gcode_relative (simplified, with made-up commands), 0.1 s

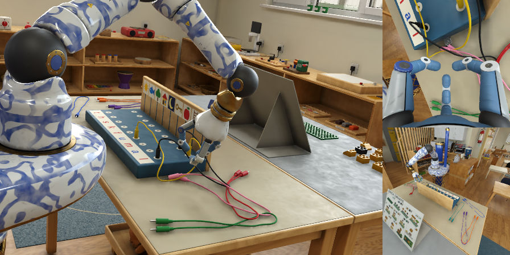R 458 -80 831, -5 46 -89, 28 -85 -45, 26, tips 0 -21 133, 18 11 133, -18 10 133. Base. Camera -364 -764 1244, 73 62 -30, 67 -73 12

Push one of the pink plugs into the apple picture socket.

G91 G1 X0.6 Y-3.1 Z-11.4 A2.1 B1.8 C-0.4 S25.8
